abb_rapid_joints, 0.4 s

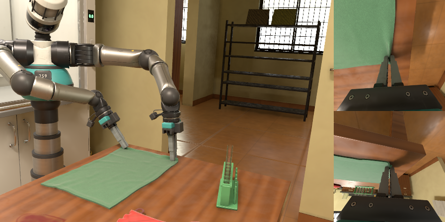R joints 71 -22 -110 86 -144 60 -107, 272 316 855, 36 49 -79, -80 59 1, 3. L joints 94 64 -124 69 98 -59 48, 429 475 853, 8 8 -99, -70 71 0, 6. Torso joints 258. Camera 1466 117 1274, -93 29 -22, 29 96 4
T_ROB_R: MoveAbsJ [71.2,-21.6,-110.0,85.7,-143.7,60.1,-106.9], vmax, fine, tool0;
T_ROB_R: g_MoveTo 3.4;
T_ROB_L: MoveAbsJ [94.3,64.4,-123.6,68.9,98.1,-58.8,48.0], vmax, fine, tool0;
T_ROB_L: g_MoveTo 6.1;
Set_torso [257.6];

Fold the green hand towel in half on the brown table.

T_ROB_R: MoveAbsJ [79.8,-20.9,-101.1,91.0,-132.0,66.9,-110.0], vmax, fine, tool0;
T_ROB_R: g_MoveTo 2.3;
T_ROB_L: MoveAbsJ [104.2,70.9,-120.6,78.5,91.8,-67.1,52.2], vmax, fine, tool0;
T_ROB_L: g_MoveTo 1.0;
